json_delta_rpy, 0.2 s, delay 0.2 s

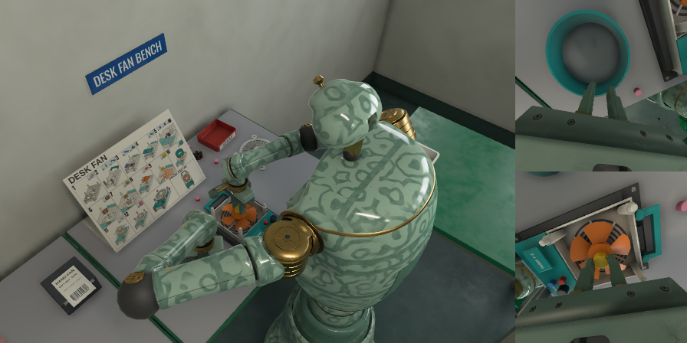R 398 37 72, 0 0 -100, 99 -11 0, 25. L 324 264 88, 0 0 -100, -71 -71 0, 22. Base. Camera -190 639 1231, 42 -50 -76, -77 -64 0

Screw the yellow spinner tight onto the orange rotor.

{"right": {"position": {"x": 0.9, "y": 0.0, "z": -0.5}, "rotation": {"roll": 0.0, "pitch": 0.0, "yaw": -25.2}, "grip": 0.14}}
